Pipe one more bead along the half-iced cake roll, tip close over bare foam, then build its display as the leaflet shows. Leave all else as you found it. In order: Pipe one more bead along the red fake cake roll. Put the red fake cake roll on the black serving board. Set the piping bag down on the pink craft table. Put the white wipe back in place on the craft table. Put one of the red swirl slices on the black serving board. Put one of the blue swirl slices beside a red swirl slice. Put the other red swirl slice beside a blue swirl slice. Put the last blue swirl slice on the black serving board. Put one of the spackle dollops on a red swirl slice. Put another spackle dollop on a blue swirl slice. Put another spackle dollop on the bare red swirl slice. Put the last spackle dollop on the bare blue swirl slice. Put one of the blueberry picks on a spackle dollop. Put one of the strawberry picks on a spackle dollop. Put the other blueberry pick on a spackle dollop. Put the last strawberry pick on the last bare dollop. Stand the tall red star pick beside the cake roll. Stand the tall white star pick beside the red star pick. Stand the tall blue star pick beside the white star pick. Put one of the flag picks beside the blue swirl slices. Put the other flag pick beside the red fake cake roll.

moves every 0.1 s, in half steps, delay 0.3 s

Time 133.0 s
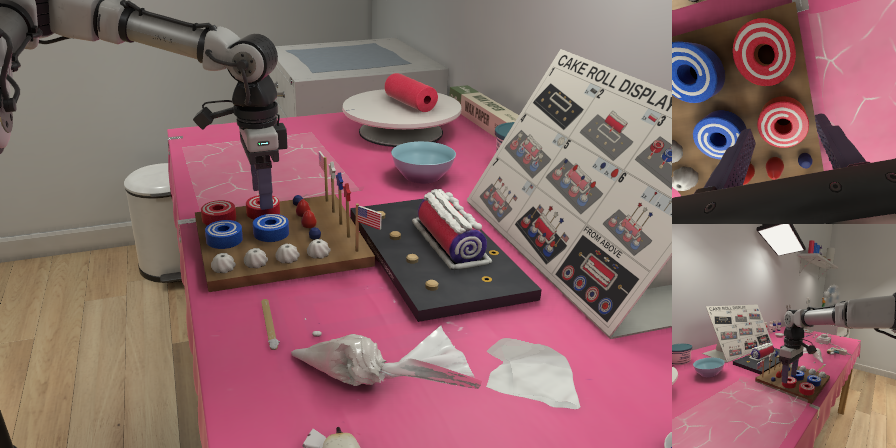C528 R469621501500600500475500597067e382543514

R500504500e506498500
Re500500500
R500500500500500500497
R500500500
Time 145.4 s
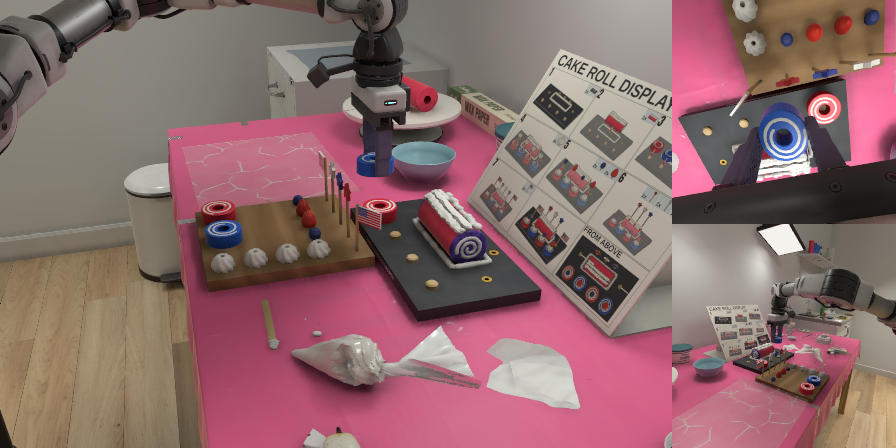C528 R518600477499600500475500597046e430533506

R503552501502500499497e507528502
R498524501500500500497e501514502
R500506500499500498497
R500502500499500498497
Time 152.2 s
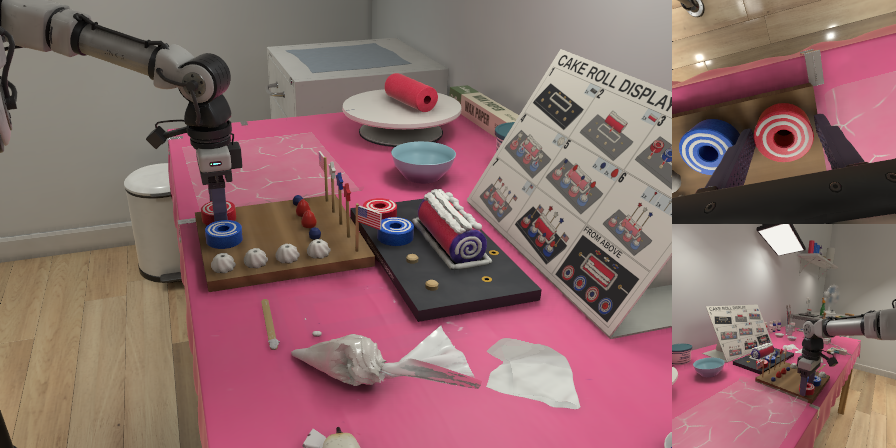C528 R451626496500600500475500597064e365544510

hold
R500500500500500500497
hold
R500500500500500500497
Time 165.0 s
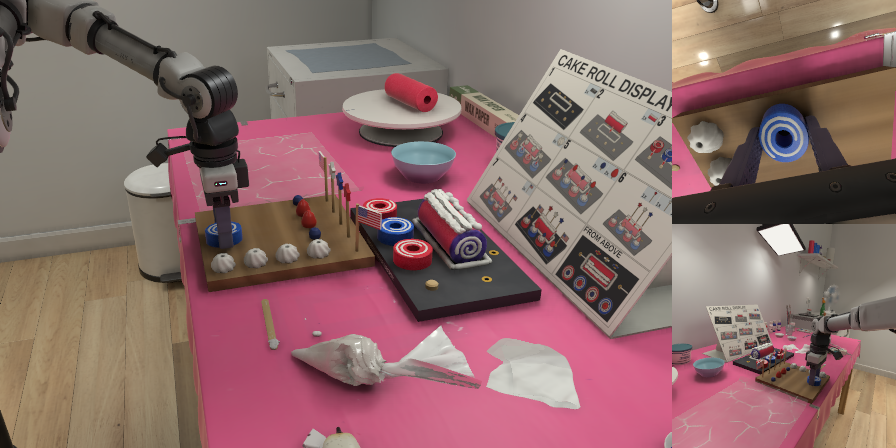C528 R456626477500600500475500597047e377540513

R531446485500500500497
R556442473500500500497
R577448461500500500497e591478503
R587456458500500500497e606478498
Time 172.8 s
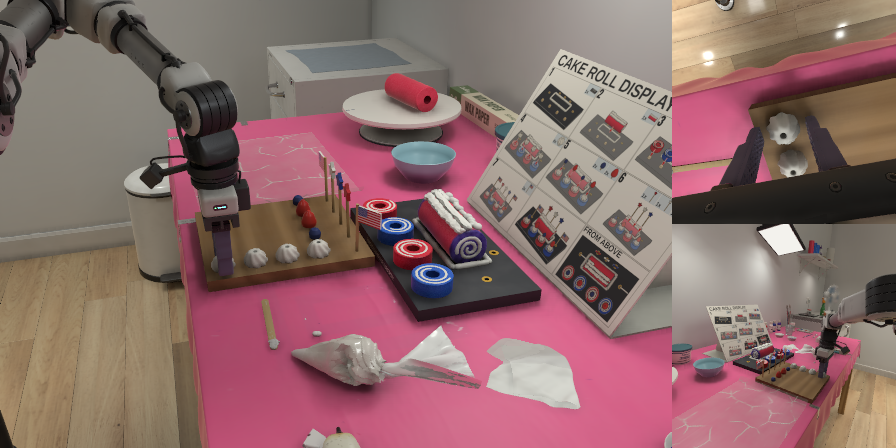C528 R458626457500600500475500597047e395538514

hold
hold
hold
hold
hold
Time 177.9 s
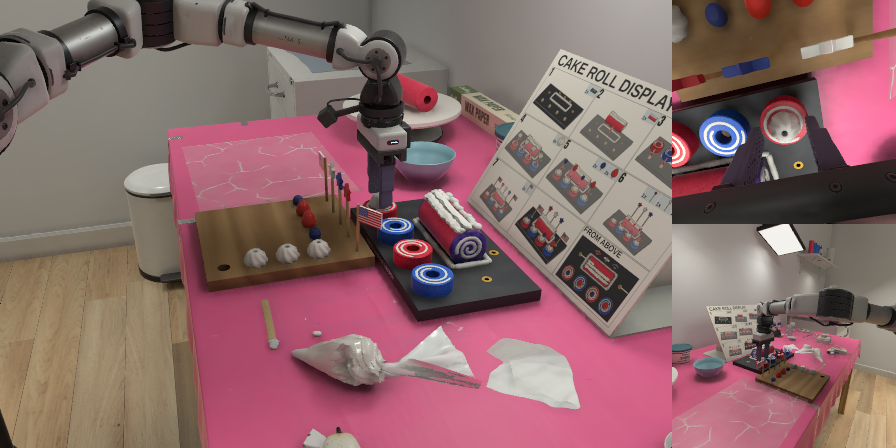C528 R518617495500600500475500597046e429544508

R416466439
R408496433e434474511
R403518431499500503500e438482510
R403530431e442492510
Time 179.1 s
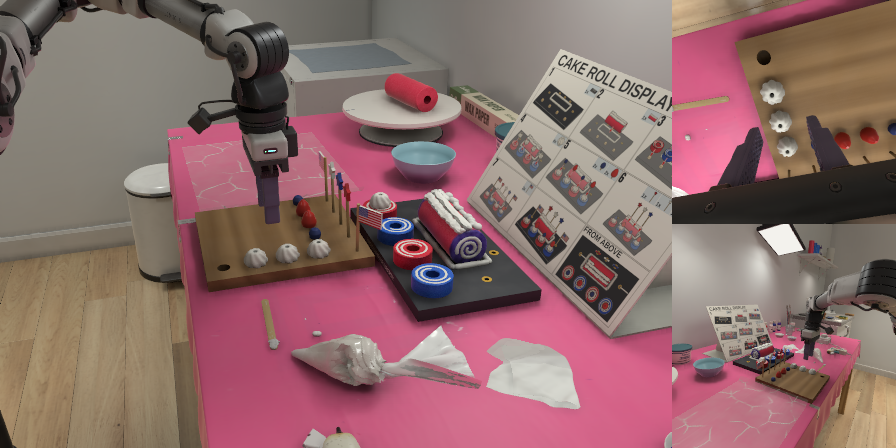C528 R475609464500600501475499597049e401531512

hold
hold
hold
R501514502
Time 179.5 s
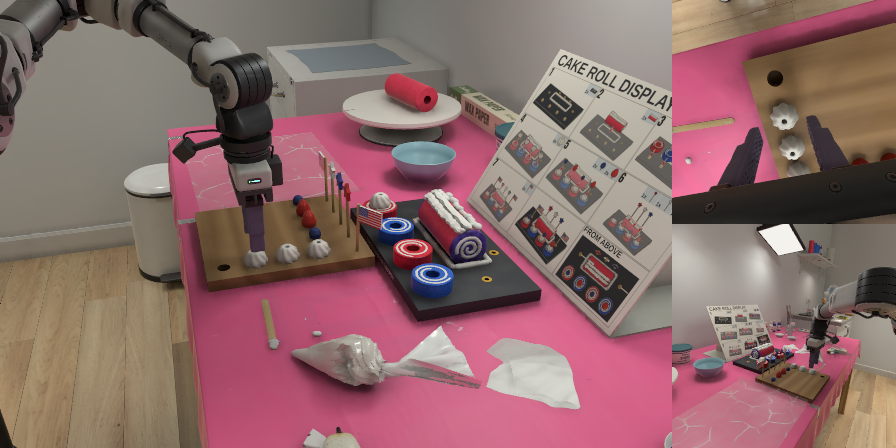C528 R470618460500600500475500597049e401534513

R501528502
R500534500
R500534500
R500528500
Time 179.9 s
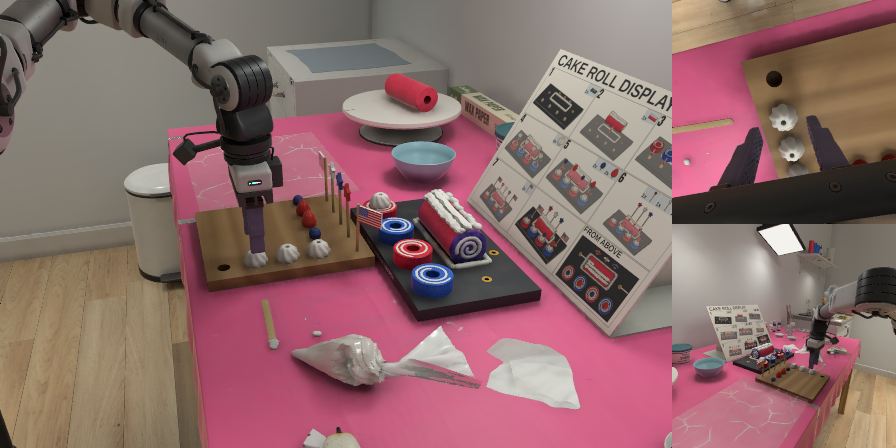C528 R470620460500600500475500597049e402534513

R500522500
R500512500
hold
hold
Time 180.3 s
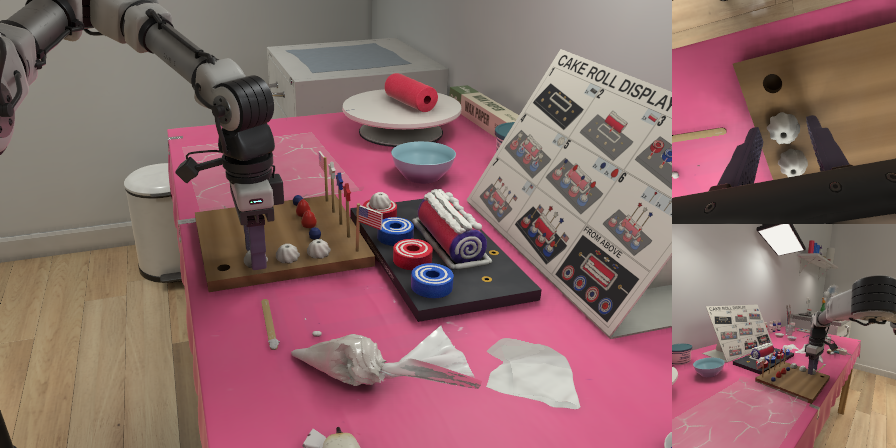C528 R470626460500600500475500597049e403538514

R500498500500500500481
hold
R500500500
hold
hold
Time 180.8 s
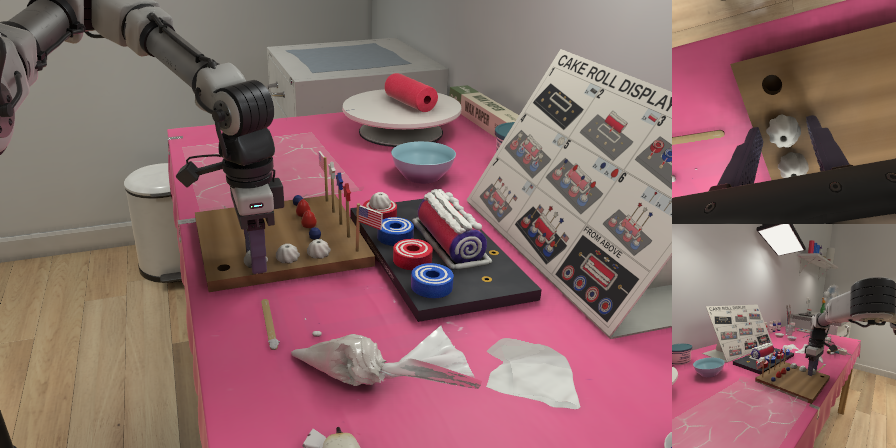C528 R470627460500600500475500597049e404539514

hold
R500496500
R500478500500500500495
R503454501e492470495
R519426506e495458491
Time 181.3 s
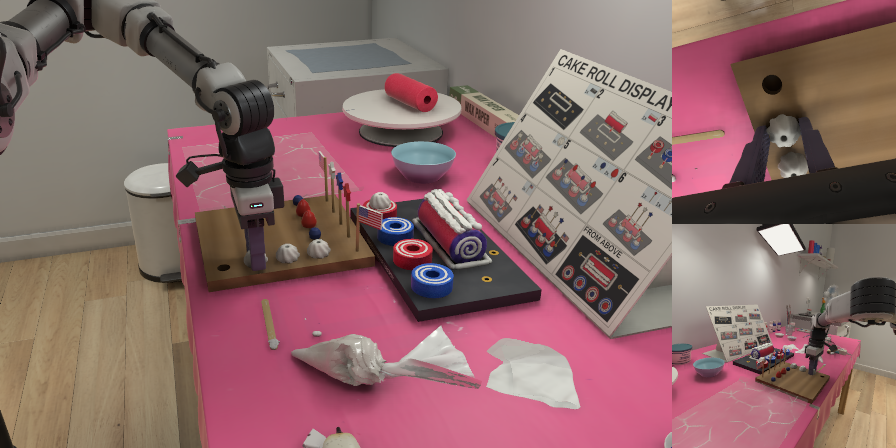C528 R470627460500600500475500597033e404539514

R541410513e506454487
R564416519
R584428525
R596444529
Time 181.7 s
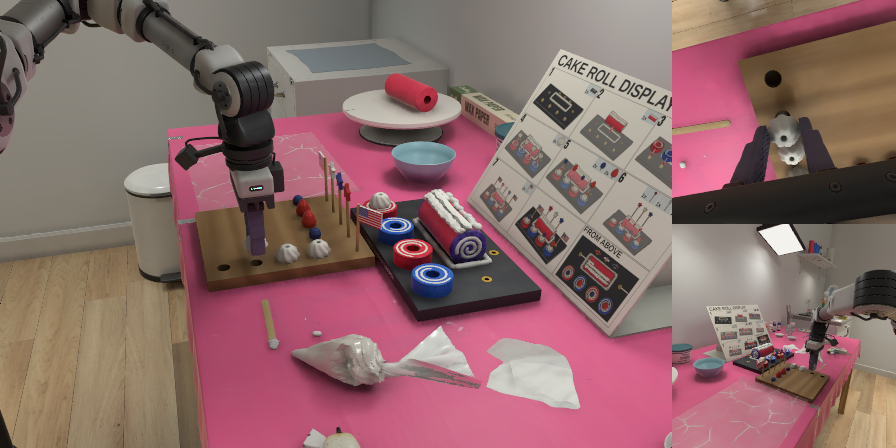C528 R470621460500600500475500597033e402534513

R603456533e567494484
R608466533e572500482
R610474534e573504480
R610488533e578512476
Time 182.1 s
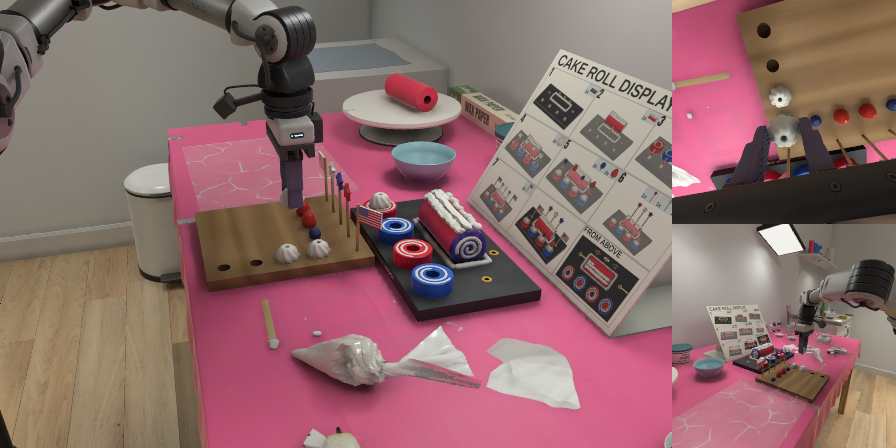C528 R487603465500600500475500597033e410530511

R606508534e578520474
R589538527e569536479
R565564521e552542485
R536570512e531538493
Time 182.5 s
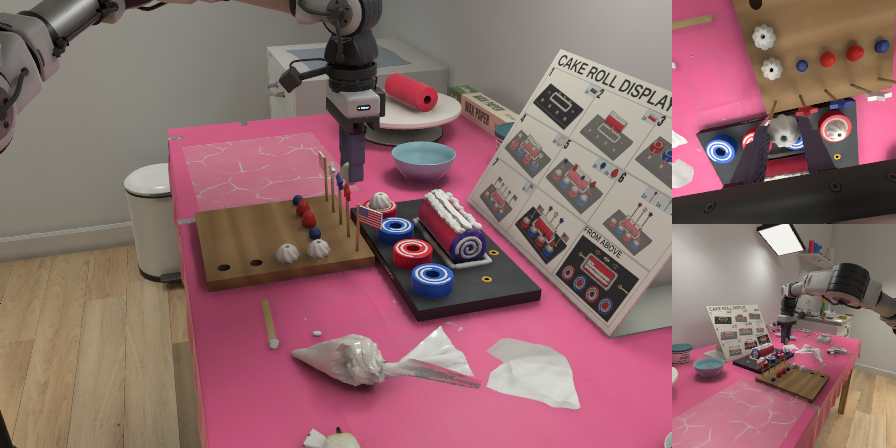C528 R509598472499600499475500597033e426531507

R517560507
R505534502
R500514500
hold
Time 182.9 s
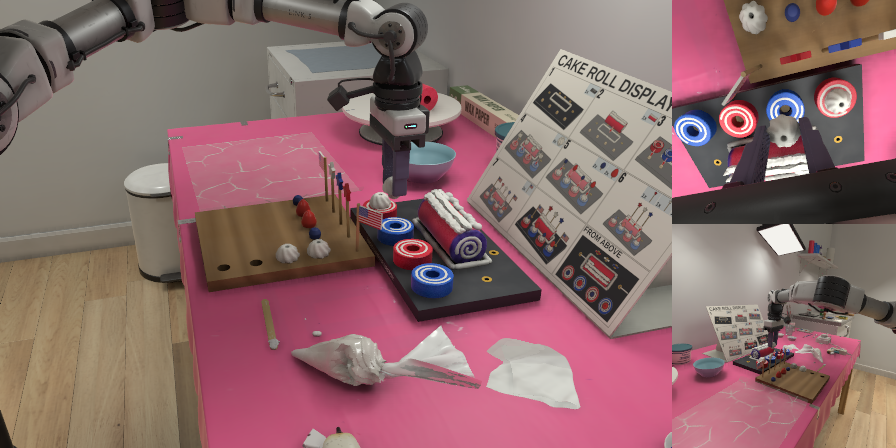C528 R522606476499600500475500597033e437538503

hold
hold
R499514503
R499526503
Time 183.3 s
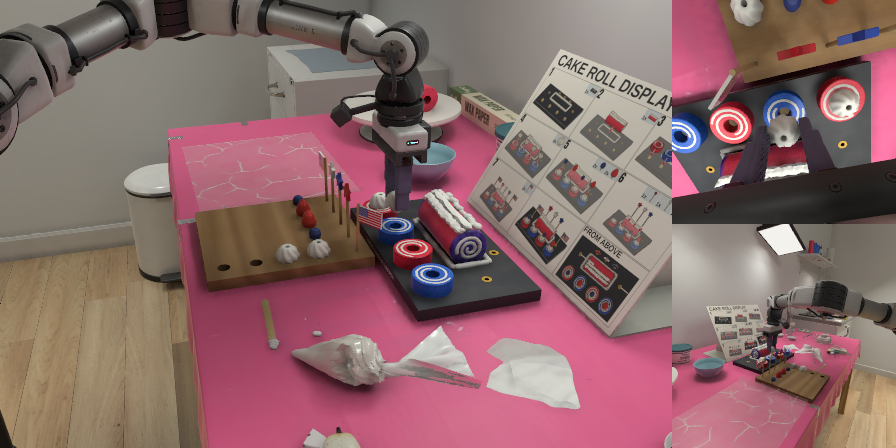C528 R523612477500600500475500597033e438540504

R498530501
R500524500
R500518500
R500516500
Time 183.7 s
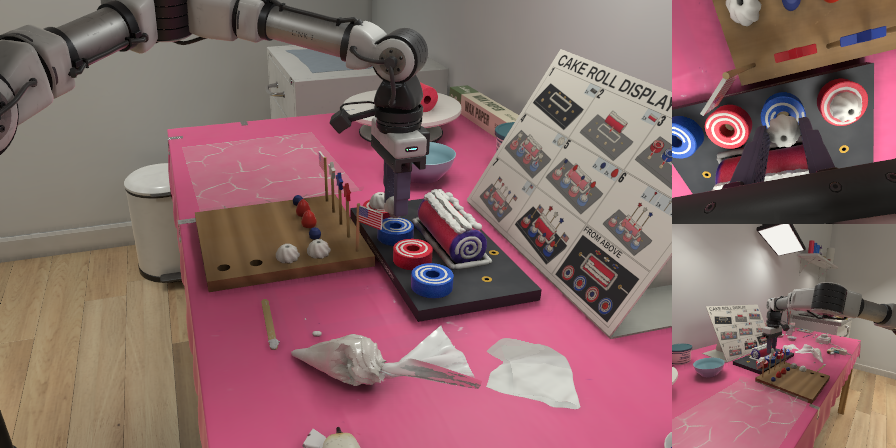C528 R523615477500600500475500597033e438542504

R500518500
R500520500e504504499
R500516500
hold
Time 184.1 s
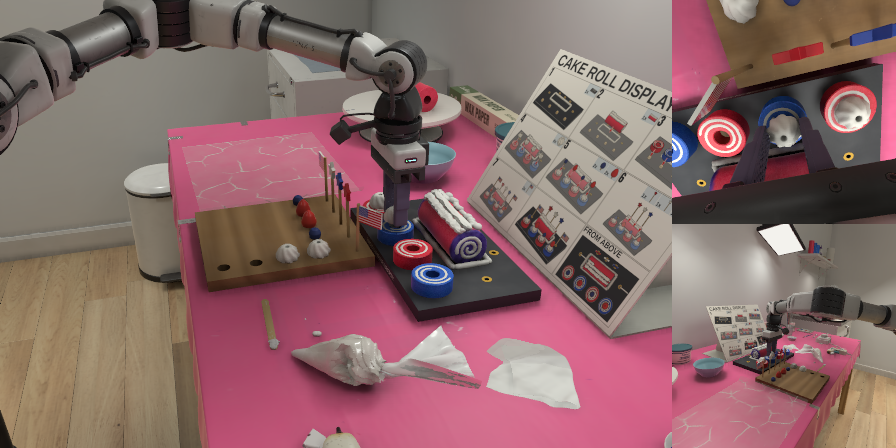C528 R523619477500600500475500597033e438544504

hold
R500504500500500500513
hold
hold
R500502500
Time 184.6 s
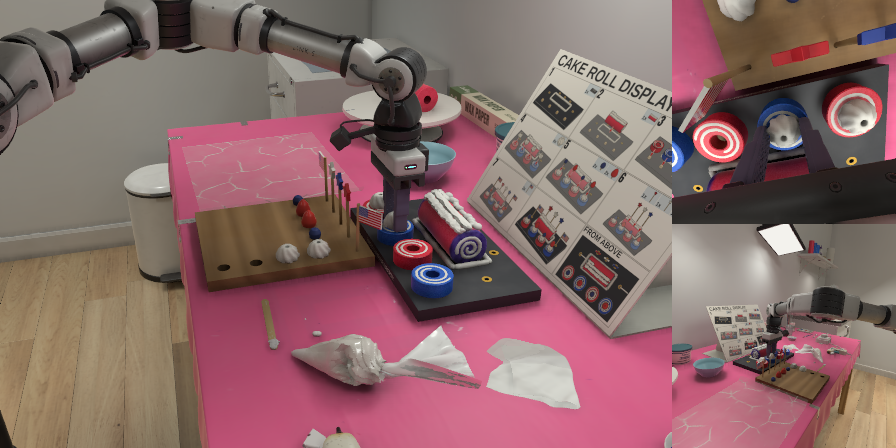C528 R523621477500600500475500597033e438545504

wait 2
R500488500
R500466500
R495436498
R483410495e481450500
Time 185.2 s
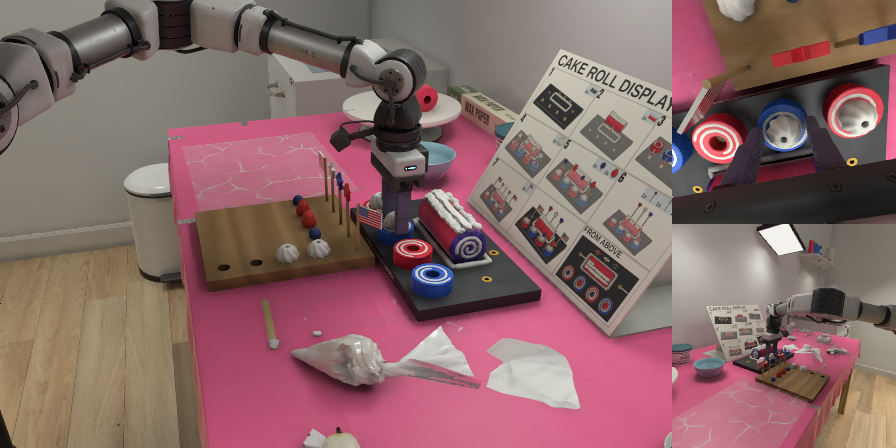C528 R523621477500600500475500597046e438545504

R464404488e463438505
R437418478
R413450470498500501503
R397482467e423474524
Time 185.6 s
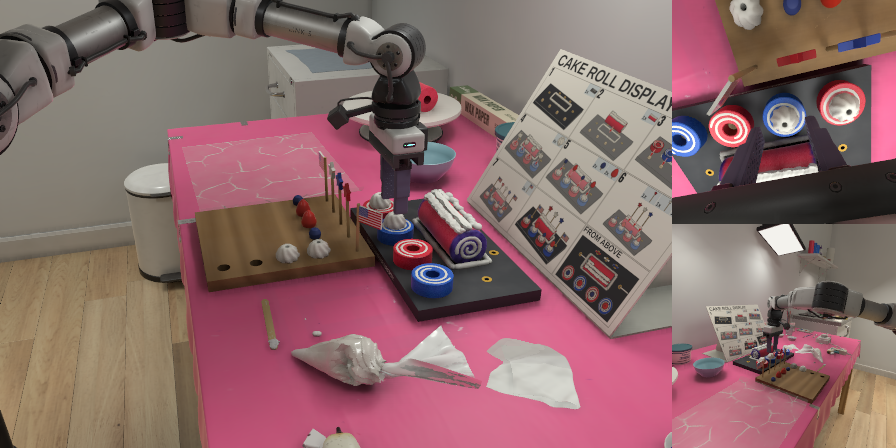C528 R522610476500600500475500597046e436539504

R390512466e423482522
R391530463e428494520
R400552466499500503503e440508517
R417572471e457520516
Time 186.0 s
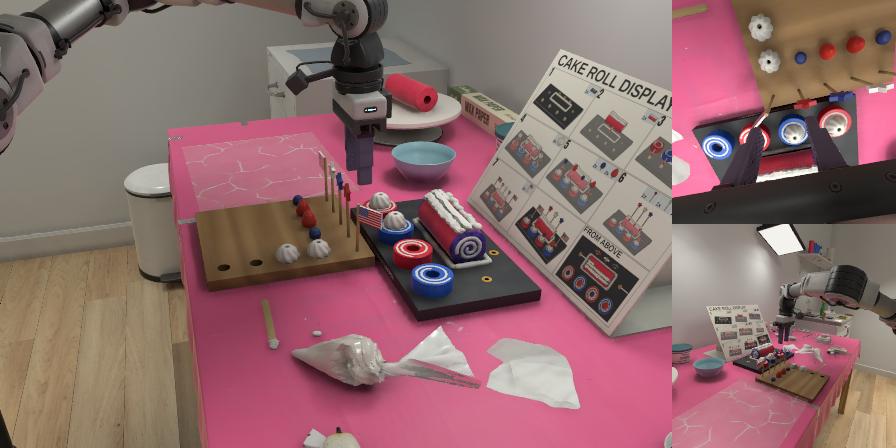C528 R506599471501600500475500597046e423530508

R439578479
R468568488500500500500
R488546496
R497522499
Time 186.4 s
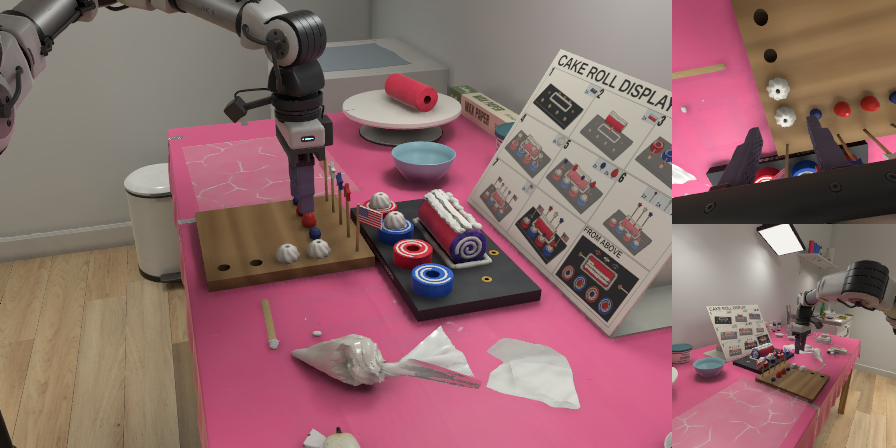C528 R486608464500600500475500597049e410531511

hold
hold
R500514500
R500528500
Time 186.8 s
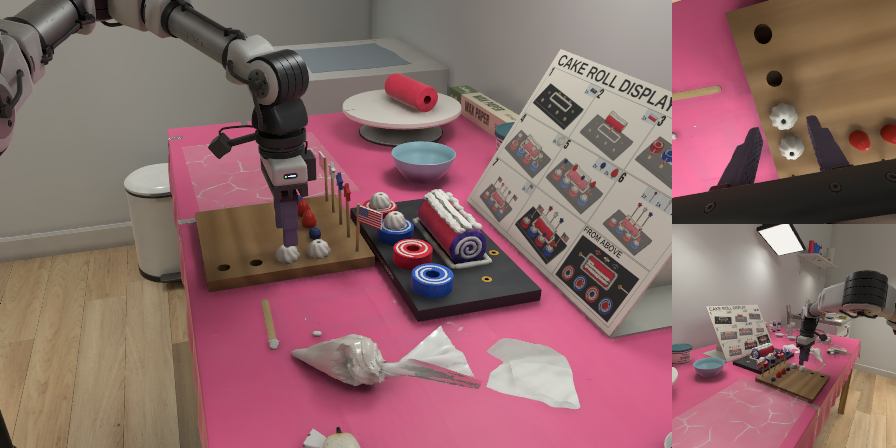C528 R482618463500600500475500597049e410535513

R500536500
R500532500e509512501
R500528500e507510502
R500520500e506508500
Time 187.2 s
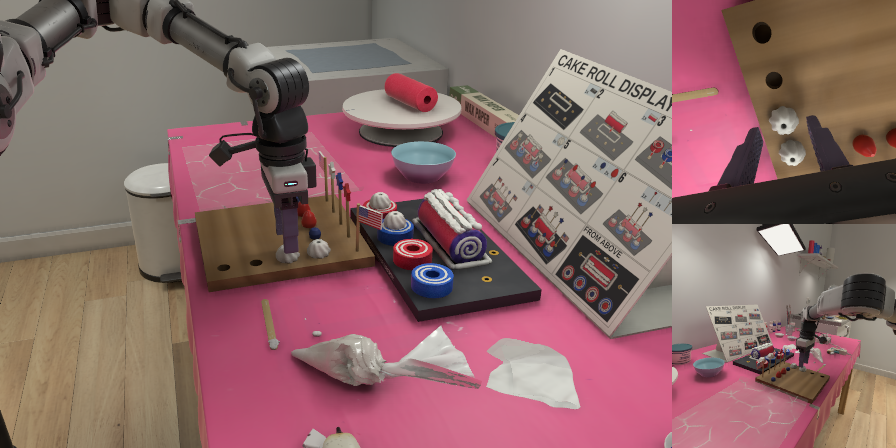C528 R482621463500600500475500597049e410537513

R500512500e503508501
Re502502499
hold
R500500500500500500481
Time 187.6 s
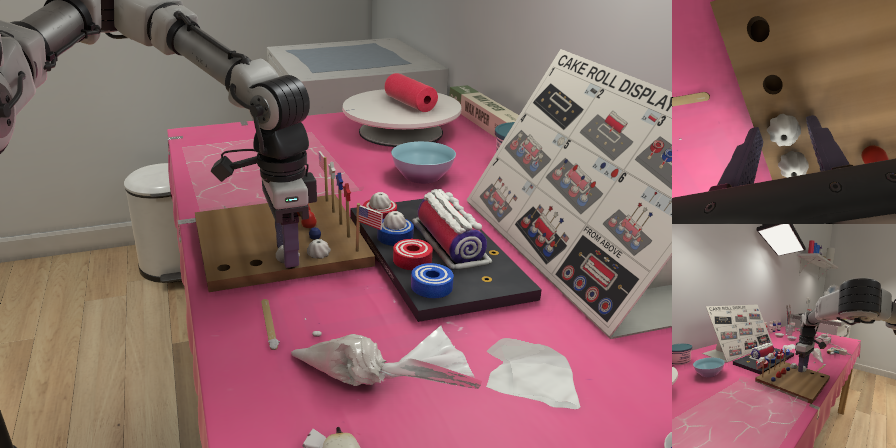C528 R482626463500600500475500597049e412540513

hold
hold
hold
hold
hold
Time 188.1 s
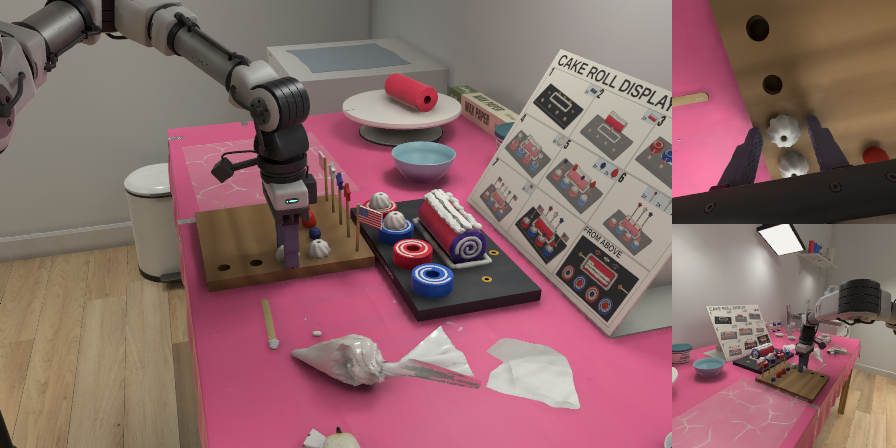C528 R482627463500600500475500597045e412540513

R500496500
R500482500500500500495
R503460501
R510432498
R520412497e500456489
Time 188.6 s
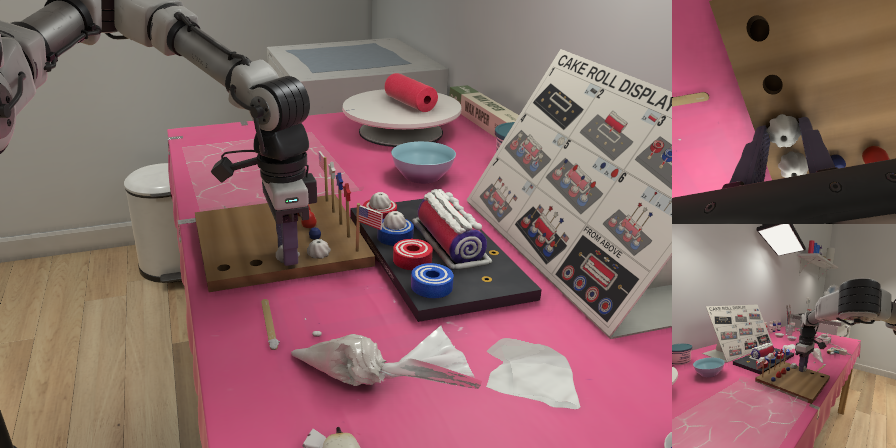C528 R482626463500600500475500597033e412540513

R539410496e519452482
R560418495
R579436490
R592452490
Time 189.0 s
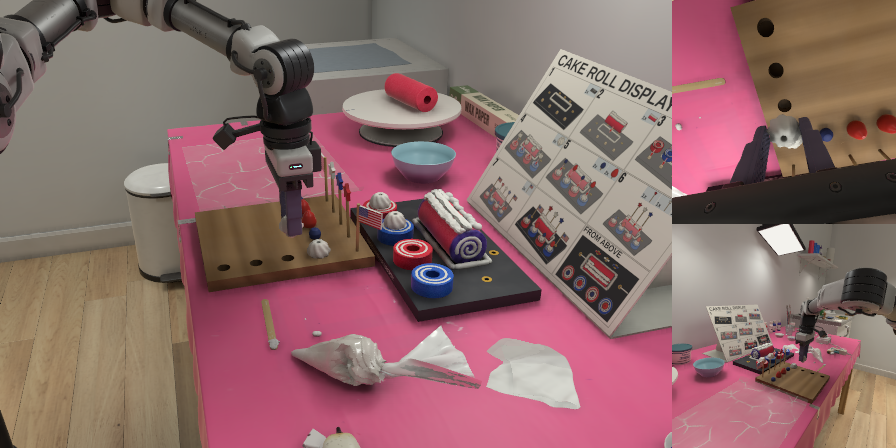C528 R484614463500600500475500597033e411534512

R600468489e583498470
R605482490e585502465
R605500490e586512462
R601518491e584524461
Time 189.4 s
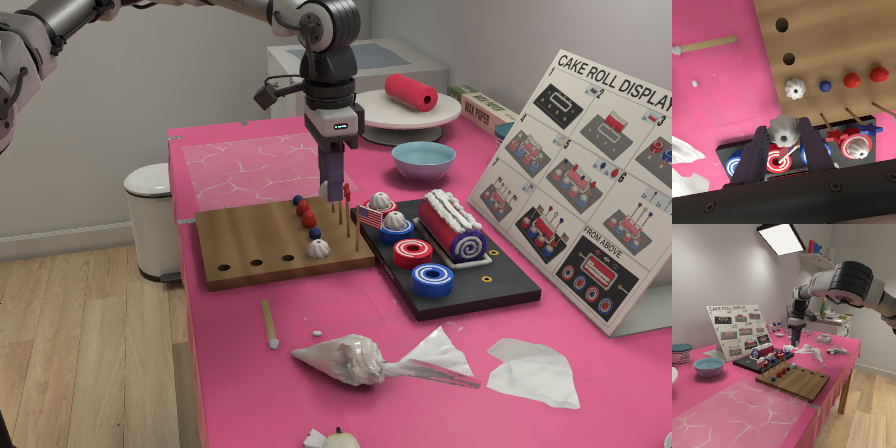C528 R501599461500600500475500597033e422529508

R583542493
R560562495
R533564498
R515552499
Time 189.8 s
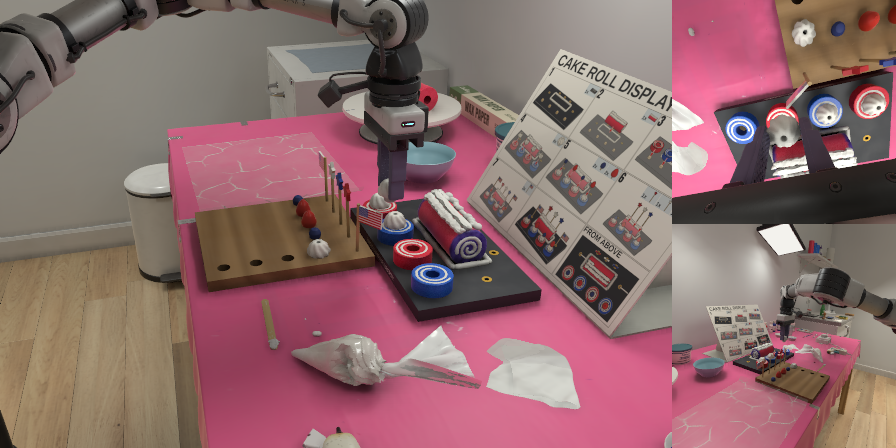C528 R522600459499600500475500597033e439531500

R504528501
R500512500
hold
hold
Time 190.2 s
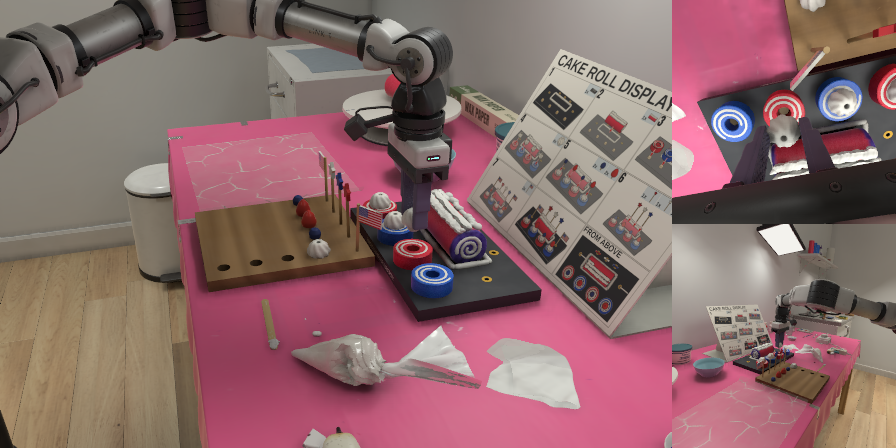C528 R528611458500600500475500597033e447539498

hold
R500512500e500502500
R498524501e502504499
R498528501
R500522500
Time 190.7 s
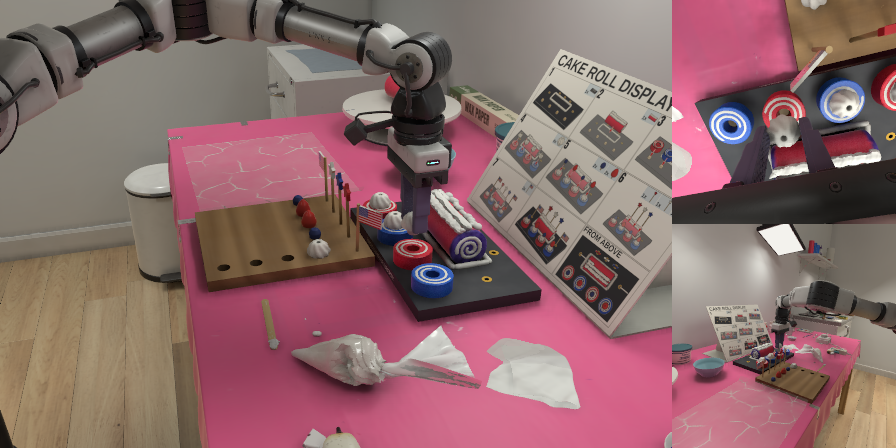C528 R528612459500600500475500597033e447540498

R500518500
R500518500
R500520500
R500520500
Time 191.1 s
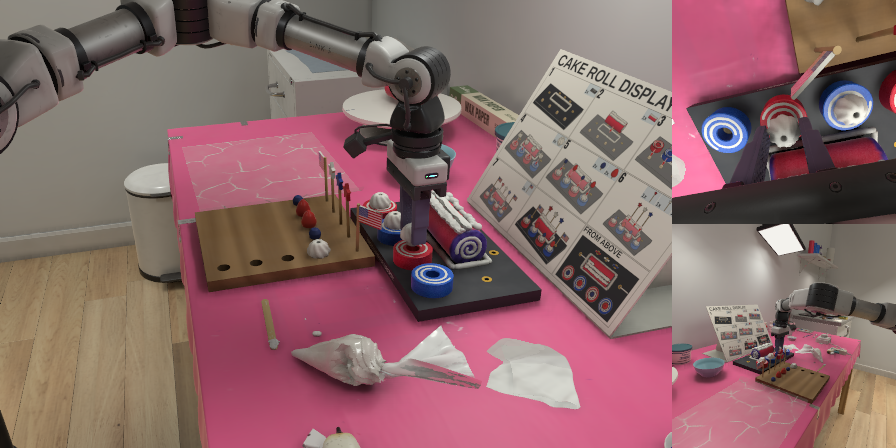C528 R528617459500600500475500597033e447542498

R500514500
hold
hold
R500502500500500500513
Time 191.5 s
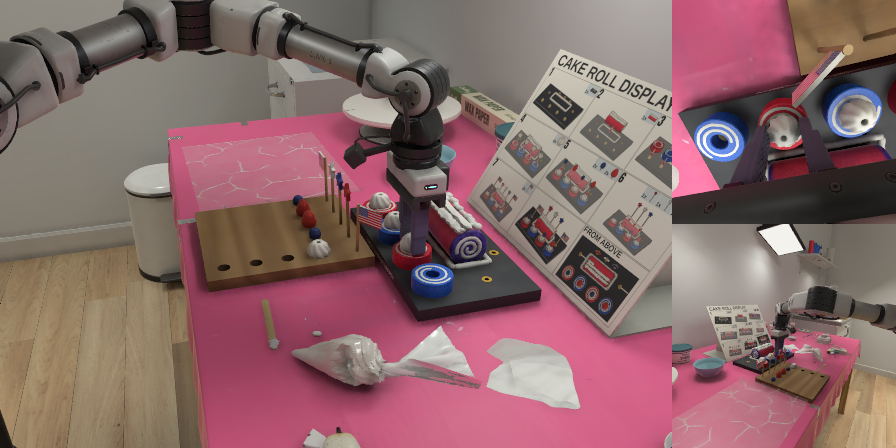C528 R528621459500600500475500597033e448544498

hold
hold
hold
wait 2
R500488500
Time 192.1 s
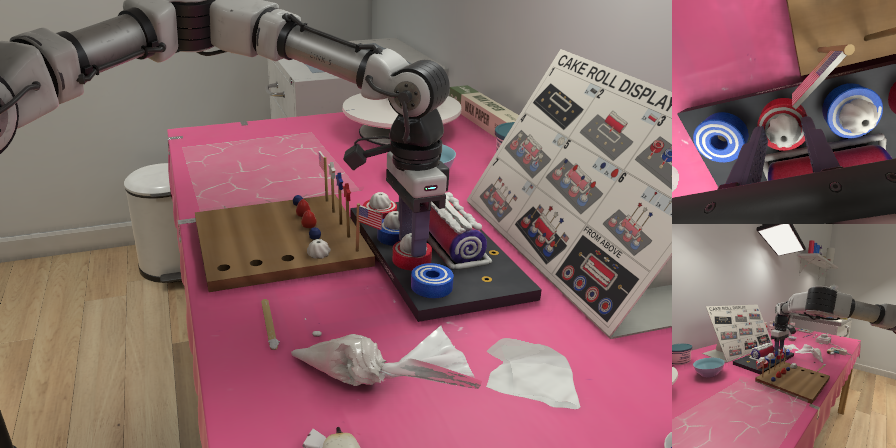C528 R528621459500600500475500597039e448544498

R500470500
R494442502e486466503
R481420505501500496500e473446508
R458412509502500493503
R435424513502500493500
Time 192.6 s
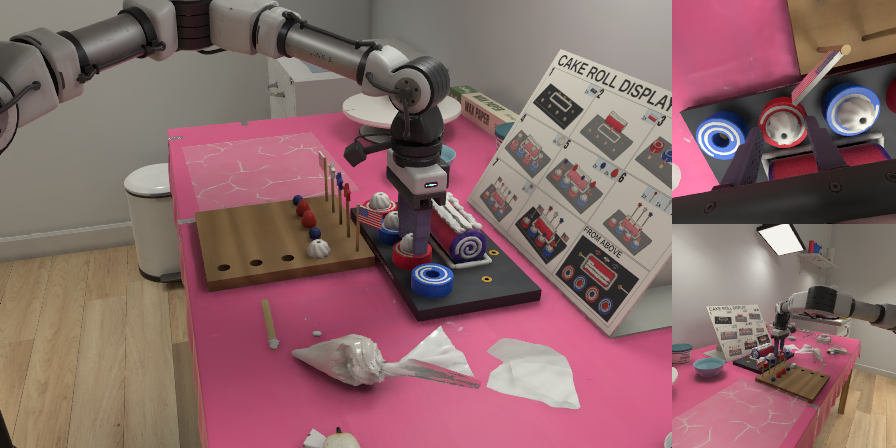C528 R528619459500600500475500597046e448543498

R415446518501500496500
R404466522501500496500e403468537
R401494521501500496503e403476533
R407522519501500496500
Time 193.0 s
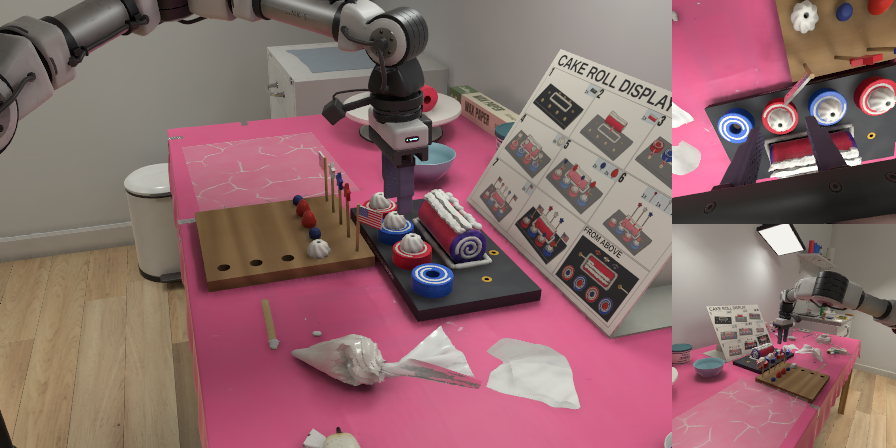C528 R520603460504600501475500597046e438533502

R424554515501500496500
R449580512502500495500
R470584506501500496500e481532513
R488568502501500497500e498524507
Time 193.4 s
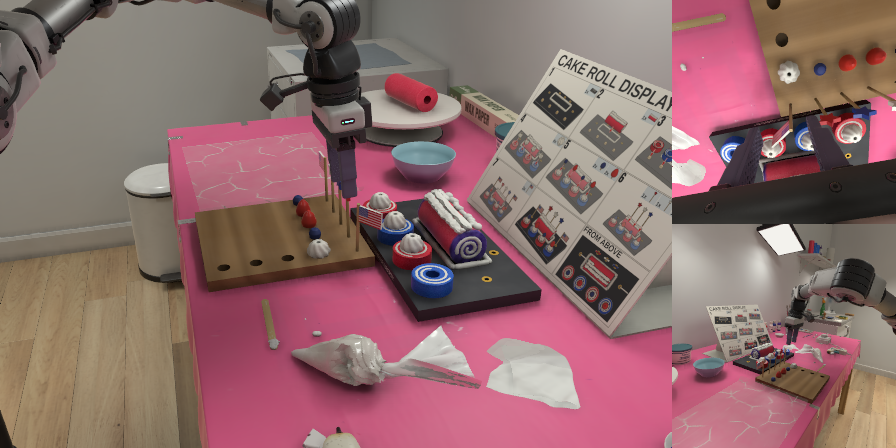C528 R501600464508600502475500597049e419528508

R496542499
hold
hold
hold
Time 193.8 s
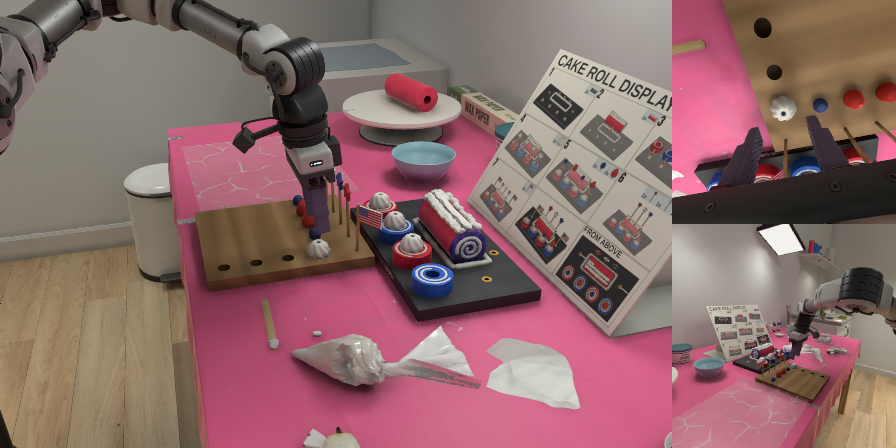C528 R493614466511599502475500597049e413534511

hold
R501514502499500498500
R501528502
R500536500
R500534500
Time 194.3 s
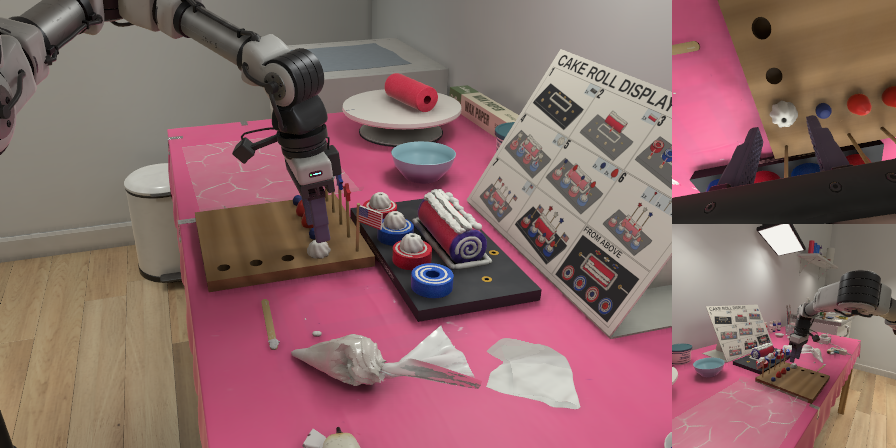C528 R493618466511599503475500597049e413535512

R500528500
R500520500
R500512500
hold
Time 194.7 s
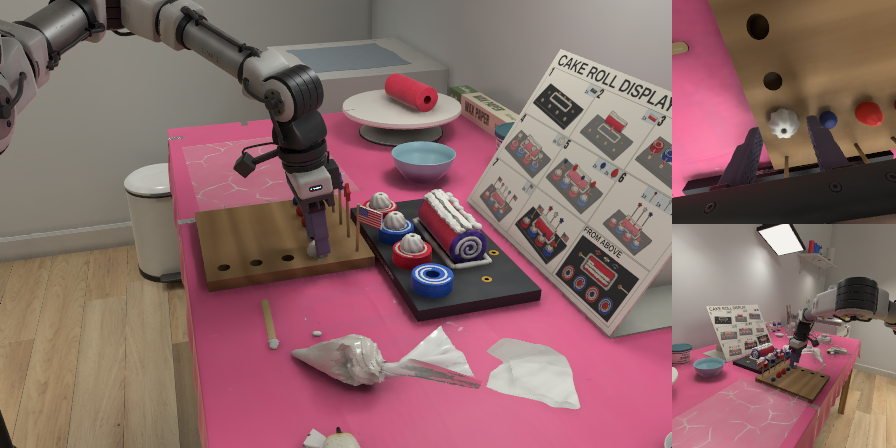C528 R493624466512599503475500597049e414539512

hold
R500498500500500500481
hold
hold
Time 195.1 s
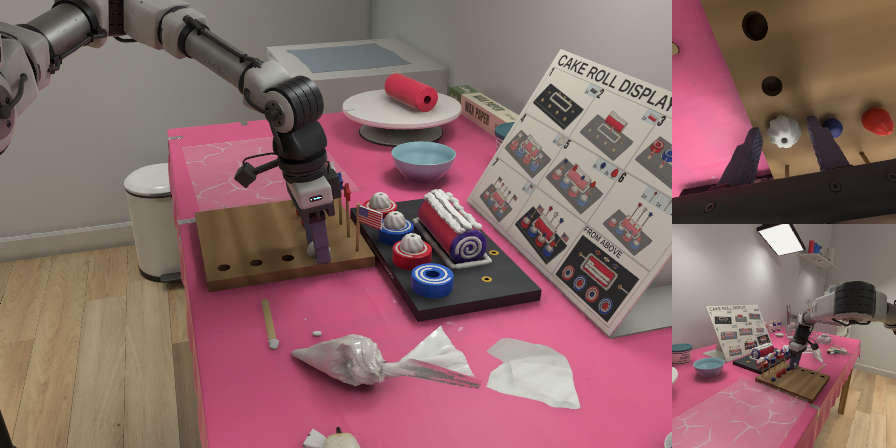C528 R493627466512599503475500597049e415541513

hold
hold
hold
R500498500
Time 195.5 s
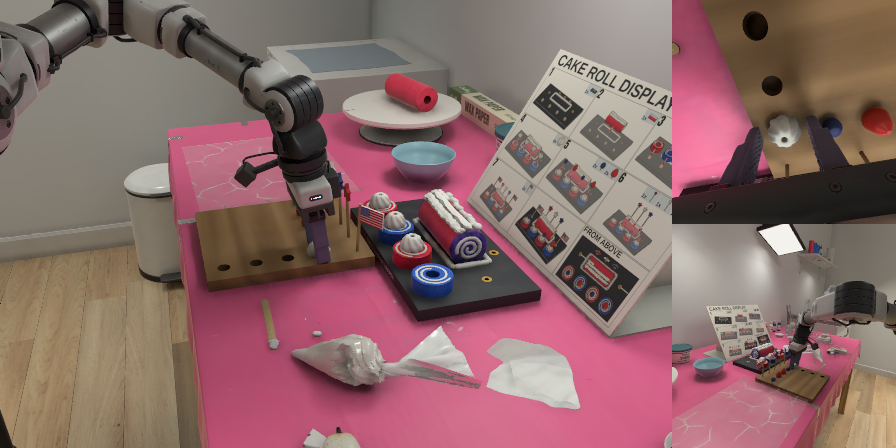C528 R493627466512599503475500597049e415541513

R500478500500500500495
R502452499e492470496
R508420497e491454493
R516400490e498448488
R534398477e521454482
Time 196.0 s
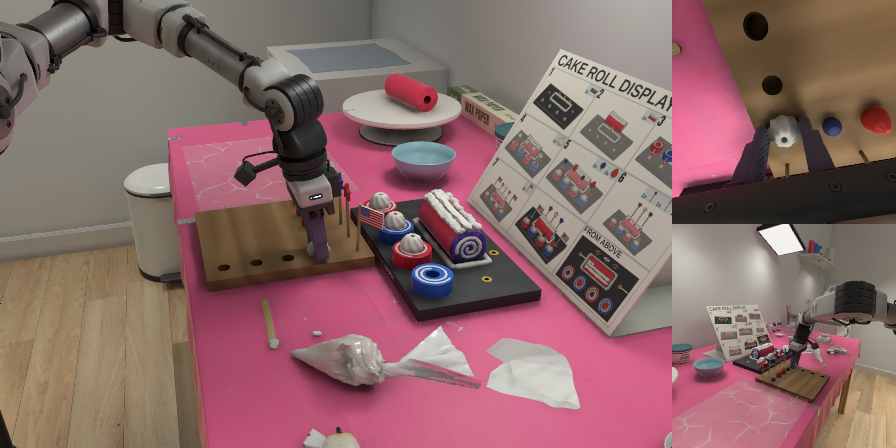C528 R493625466512599503475501597033e414540513

R555412463e552460473
R577444449e583478466
R591476439e600496459
R598504435e609512454
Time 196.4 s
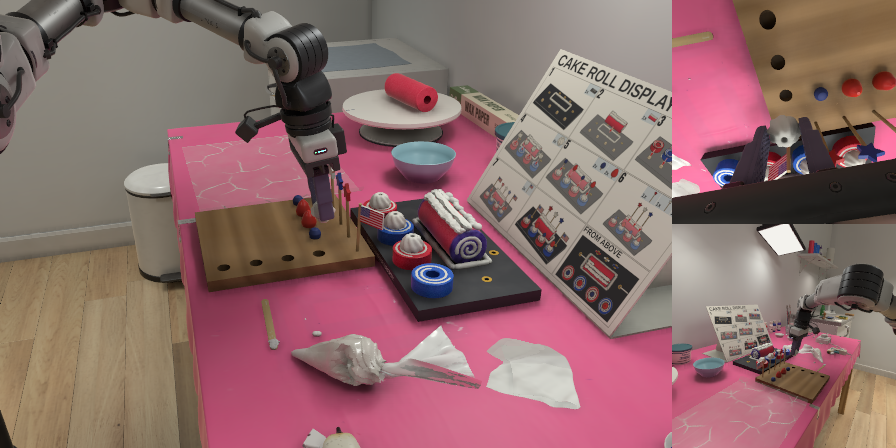C528 R496607464512599503475500597033e415531510

R598522437e606522451
R593536441e600528447
R584546444
R562550460
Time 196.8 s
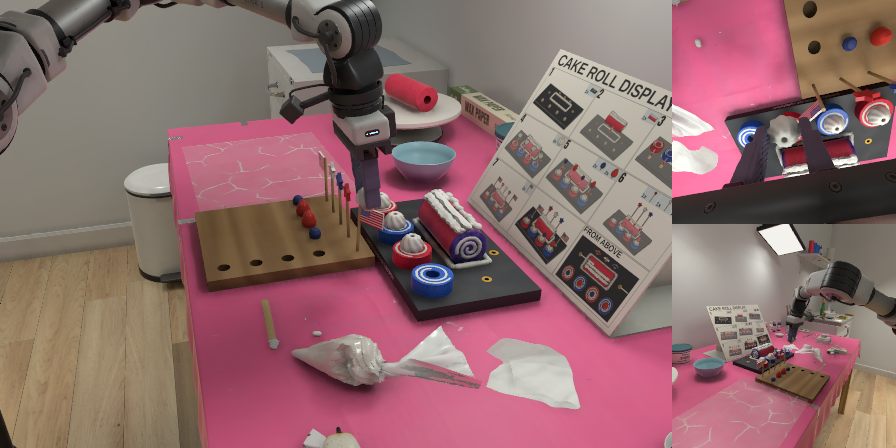C528 R514600453511599503475500597033e434529502

R536546476
R514528493
R504512499
hold
